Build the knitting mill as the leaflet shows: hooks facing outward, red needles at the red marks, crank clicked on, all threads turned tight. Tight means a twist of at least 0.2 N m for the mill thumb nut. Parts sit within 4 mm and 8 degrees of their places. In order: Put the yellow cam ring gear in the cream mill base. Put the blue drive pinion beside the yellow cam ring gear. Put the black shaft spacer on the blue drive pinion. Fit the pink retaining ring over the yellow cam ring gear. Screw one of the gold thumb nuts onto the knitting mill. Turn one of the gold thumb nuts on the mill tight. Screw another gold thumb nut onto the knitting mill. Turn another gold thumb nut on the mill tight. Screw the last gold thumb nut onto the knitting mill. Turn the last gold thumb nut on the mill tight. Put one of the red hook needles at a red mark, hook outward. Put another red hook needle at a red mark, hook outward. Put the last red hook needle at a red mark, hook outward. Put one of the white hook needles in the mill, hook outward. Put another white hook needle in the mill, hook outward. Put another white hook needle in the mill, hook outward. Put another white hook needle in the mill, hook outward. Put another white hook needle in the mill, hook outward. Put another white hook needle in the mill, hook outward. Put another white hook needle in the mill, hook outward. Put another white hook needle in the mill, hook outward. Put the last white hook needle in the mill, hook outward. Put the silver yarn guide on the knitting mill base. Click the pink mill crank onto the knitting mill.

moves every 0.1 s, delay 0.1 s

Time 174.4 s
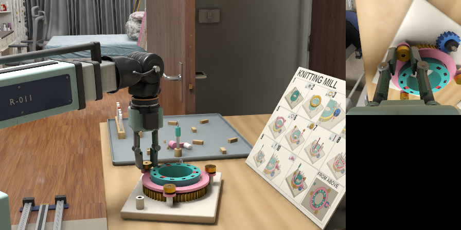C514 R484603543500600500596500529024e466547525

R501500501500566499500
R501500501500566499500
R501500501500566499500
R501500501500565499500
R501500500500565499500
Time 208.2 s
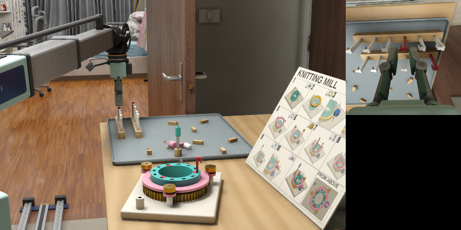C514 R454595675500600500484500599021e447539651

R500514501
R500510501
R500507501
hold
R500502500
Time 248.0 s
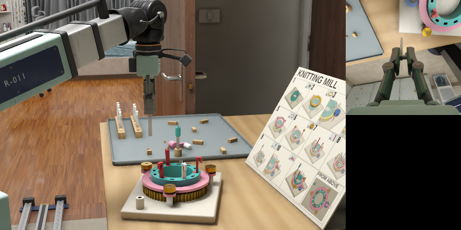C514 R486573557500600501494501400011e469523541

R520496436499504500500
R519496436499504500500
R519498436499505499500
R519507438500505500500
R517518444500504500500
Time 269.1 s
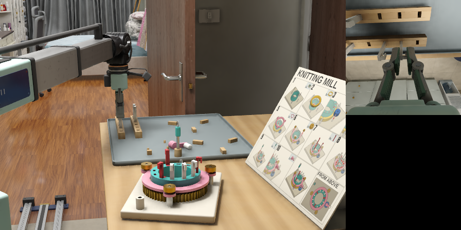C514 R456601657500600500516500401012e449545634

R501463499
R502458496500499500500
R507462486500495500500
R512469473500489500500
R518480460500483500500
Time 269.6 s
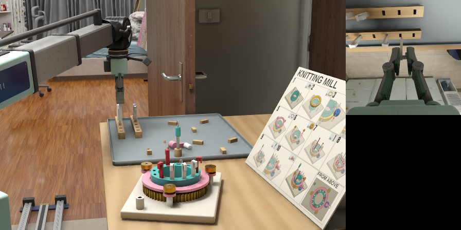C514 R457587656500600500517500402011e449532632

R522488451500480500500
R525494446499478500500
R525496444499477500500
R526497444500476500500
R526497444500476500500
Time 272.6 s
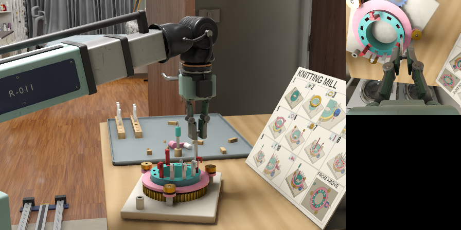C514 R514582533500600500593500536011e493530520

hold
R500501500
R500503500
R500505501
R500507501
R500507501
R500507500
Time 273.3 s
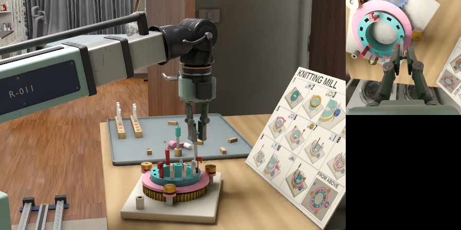C514 R514584534500600500593500536011e493531520

R500507500
R500507500
R500507500
R500507500
R500507500
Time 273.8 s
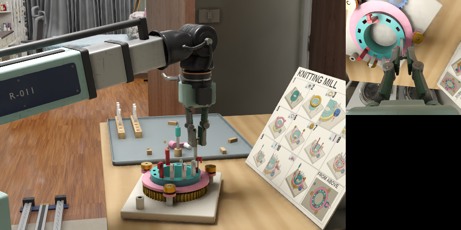C514 R514587534500600500593500536011e493534520

R500507500
R500507500
R500507500
R500507500
R500507500
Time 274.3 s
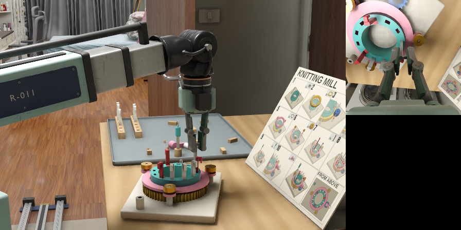C514 R514590534500600500593500536011e493536520

R500507500
R500507500
R500506500
R500506500
R500506500
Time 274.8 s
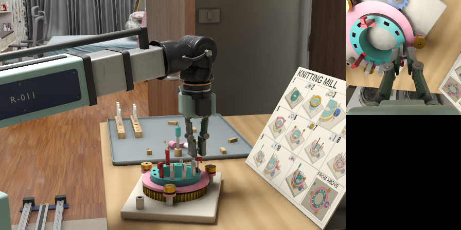C514 R514593534500600500593500536011e493539520

R500507500
R500507500500501500510
R500505500500501500509
hold
hold
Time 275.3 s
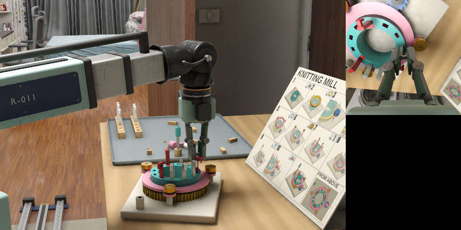C514 R514596534500600500593500535016e493541520

hold
hold
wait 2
R500487500
R499475503500499500500
R493468517500495500500
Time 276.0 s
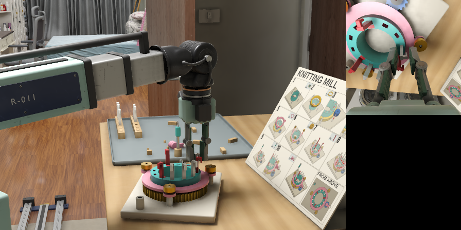C514 R514595534500600500594500535021e493540520

R486471533500490500500
R479481549500486500500
R475491557500483500500
R473499562500481500500
R472502564500481500500
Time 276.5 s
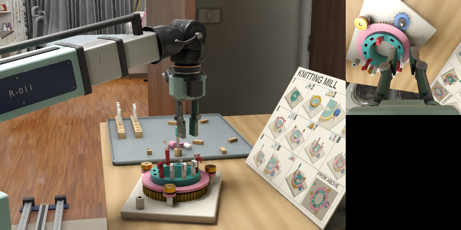C514 R507584548501600500587499549021e488531533

R472502565500481500500
R472502564500481501500
R472501564501481501500
R472501564501481501500
R471501564501481500500
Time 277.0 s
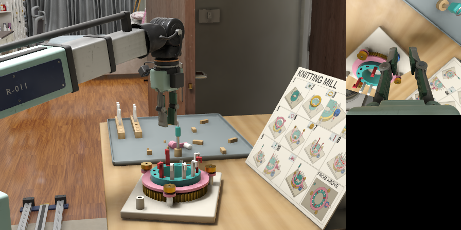C514 R495585576500600500570500572021e479532557

R472502564501481500500
R472502564500482500500
R472502564500482500500
R472501564500481500500
R472501564501481501500
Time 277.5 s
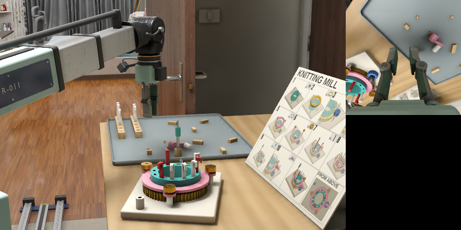C514 R483586604501600500547500588021e470532583

R472502564501481501500
R472502564501481501500
R472502564500481500500
R472501564500481500500
R472501564500481500500
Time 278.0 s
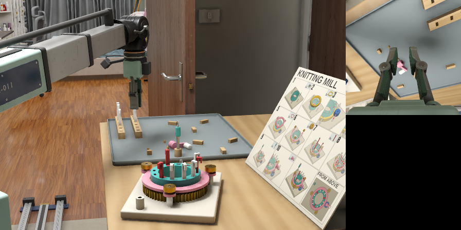C514 R471587632500600500520500598021e460532609

R472502564501481500500
R472504562501481500500
R475508558501481500500
R481517544500486500500
R488523528
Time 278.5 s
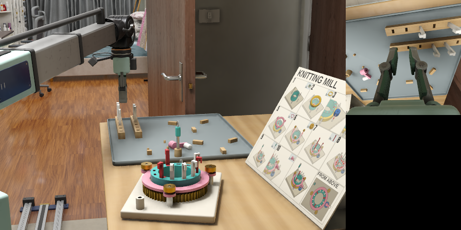C514 R459588659500600500491500600021e451533635

R494519513
hold
R499503501
hold
hold
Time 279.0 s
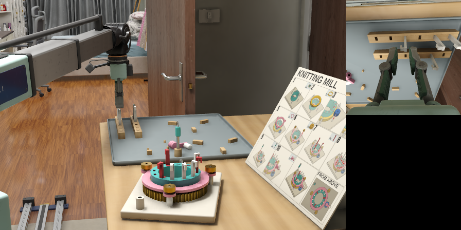C514 R455594666500600500484500599021e448539643

hold
R500506500
R500513501
R500516501
R500515501
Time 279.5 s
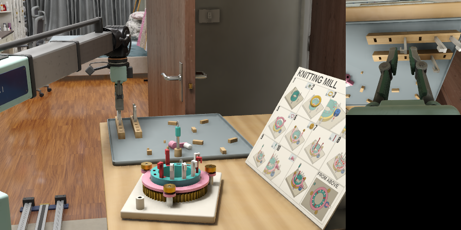C514 R455597666500600500484500599021e448541643

R500510500
R500507501
hold
hold
hold
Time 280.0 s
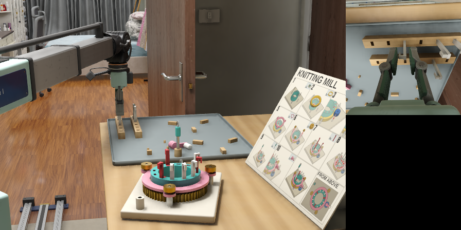C514 R455601667500600500484500599021e448545643

R499500500500500500479
hold
hold
hold
hold
hold
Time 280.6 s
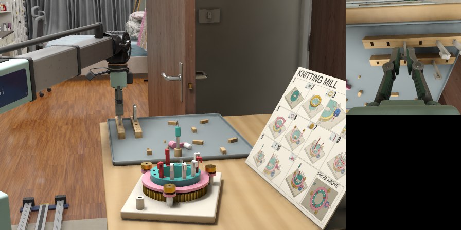C514 R455601667500600500484500599011e448545643

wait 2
R500488500
R501475499
R501462498
R502456494500501500500
R504462482500506500500
R507470469500513500500
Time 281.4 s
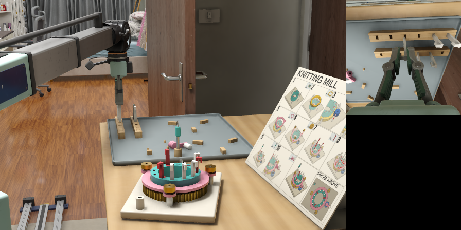C514 R455590666500600500485500599011e448535642

R511482455500519500500
R513489446500522500500
R514495441500524500500
R514497439500524500500
R515497439500524500500
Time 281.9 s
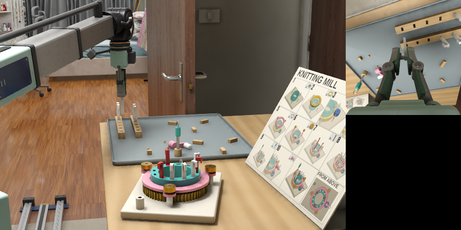C514 R460581647500600501511499599011e451528624

R514496439500524500500
R515496439499524500500
R514496439499525500500
R515497439499525500500
R514497439500524500500
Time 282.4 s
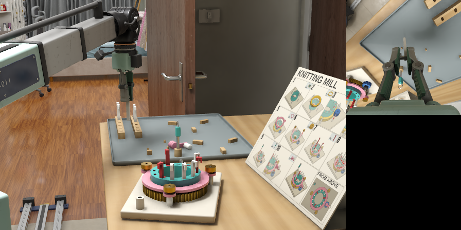C514 R466580621500600500546499589011e456527598

R514497439500524500500
R514496439500524500500
R514496439499524500500
R515496439499524500500
R515497439499524500500
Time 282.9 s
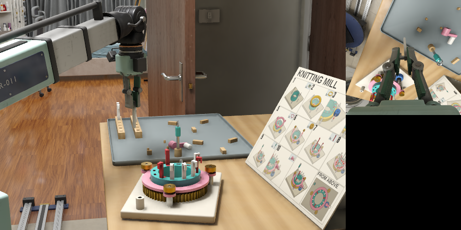C514 R473578594500600501575499566011e460526573

R515497439500524500500
R514497439500524500500
R514496439499525500500
R514497439499525500500
R515497439499524499500
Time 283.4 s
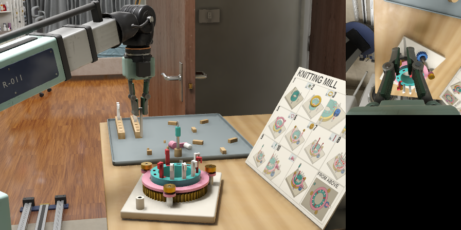C514 R479577568500600501594500534011e464525548

R515497439499524499500
R514497440499524499500
R513500444500524500500
R511505452500522500500
R508515465500515500500
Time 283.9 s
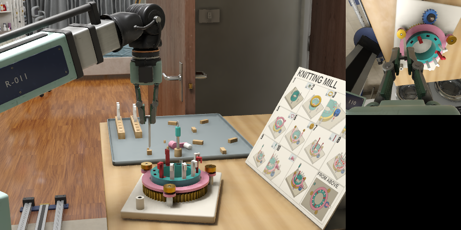C514 R486575541500600500600500498011e468525525

R505522477
R503519488
hold
hold
hold
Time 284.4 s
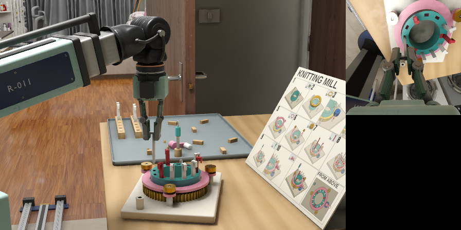C514 R488582531500600500599500485011e469530516

hold
R500501500
R500504500
R500506499
R500507499
R500506499
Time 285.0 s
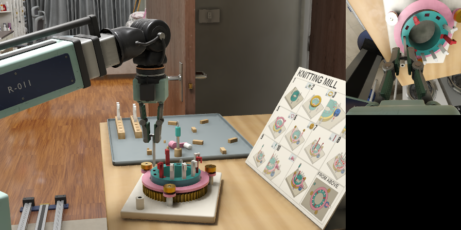C514 R488583531500600500599500485011e469531516

R500506499
R500507499
R500507500
R500507500
R500507500
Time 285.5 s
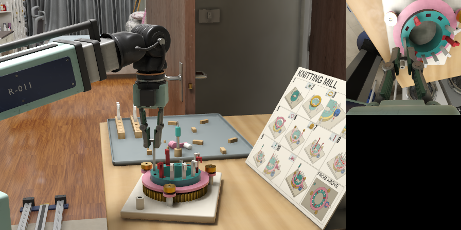C514 R488586531500600500599500485011e469534515

R500507500
R500507500
R500507500
R500507500
R500507500
